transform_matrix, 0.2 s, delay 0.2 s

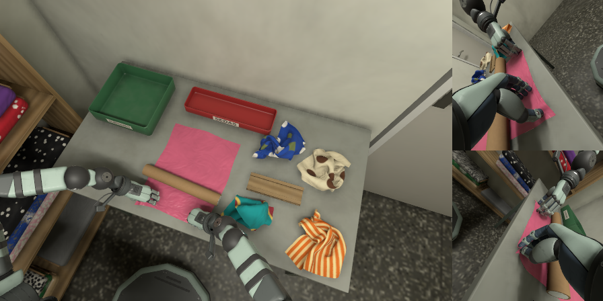R 437 -100 11, 0 4 -100, 18 98 4, 0, tips 13 40 102, 20 45 104, 3 47 104, -10 42 102. L 448 104 14, 0 2 -100, -18 98 2, 41, tips 12 -13 104, 18 -66 105, 3 -66 105, -11 -67 102. Base. Camera 332 -249 957, 39 15 -91, 34 -94 -1
right matrix: -0.985 0.175 0.002 0.437 0.175 0.984 0.040 -0.100 0.005 0.040 -0.999 0.011; gripper: 0.000; thumb: 0.013 0.040 0.102; index: 0.020 0.045 0.104; middle: 0.003 0.047 0.104; ring: -0.010 0.042 0.102
left matrix: -0.984 -0.178 0.005 0.448 -0.178 0.984 0.018 0.104 -0.008 0.017 -1.000 0.014; gripper: 0.041; thumb: 0.012 -0.013 0.104; index: 0.018 -0.066 0.105; middle: 0.003 -0.066 0.105; ring: -0.011 -0.067 0.102
base: 0.000 0.000 0.000

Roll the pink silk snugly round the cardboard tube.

right matrix: -0.985 0.174 0.001 0.436 0.174 0.984 0.039 -0.100 0.005 0.039 -0.999 0.011; thumb: 0.016 0.060 0.091; index: 0.017 0.032 0.098; middle: 0.004 0.040 0.101
left matrix: -0.984 -0.178 0.004 0.448 -0.178 0.984 0.018 0.104 -0.008 0.017 -1.000 0.007; ring: -0.011 -0.066 0.102
